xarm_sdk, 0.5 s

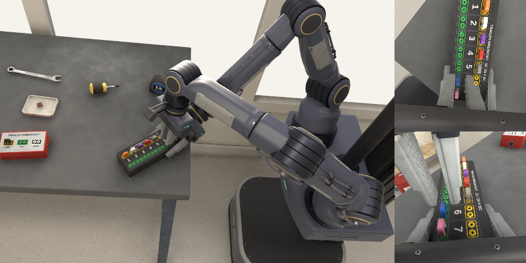R 596 29 19, 71 55 -43, 61 -79 0, 70. L 584 40 70, 12 9 -99, 61 -79 0, 15. Camera 599 616 914, -10 -58 -81, -99 0 12
right.set_servo_cartesian([595.6, 28.6, 19.4, 179.8, -64.5, 38.0])
right.set_gripper_position(540)
left.set_servo_cartesian([583.9, 40.0, 70.1, 180.0, -8.8, 37.6])
left.set_gripper_position(117)

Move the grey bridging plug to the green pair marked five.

right.set_servo_cartesian([595.2, 28.7, 13.5, 180.4, -64.8, 37.5])
right.set_gripper_position(463)
left.set_servo_cartesian([614.0, 26.7, 71.4, 180.2, -17.0, 37.6])
